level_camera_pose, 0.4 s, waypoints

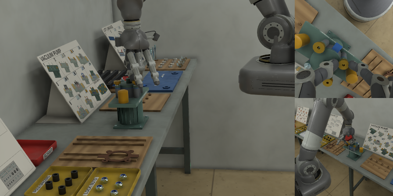R -62 356 1527, 0 100 0, 40 0 -92, 21, tips 0 -24 176, 30 115 165, 0 20 178, -30 115 165. Base. Camera 541, -2 27 96, 100 6 0
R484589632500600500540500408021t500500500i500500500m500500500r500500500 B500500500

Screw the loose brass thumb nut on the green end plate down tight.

R484589632500600500458500409006t500502499i500494504m500495498r500497502
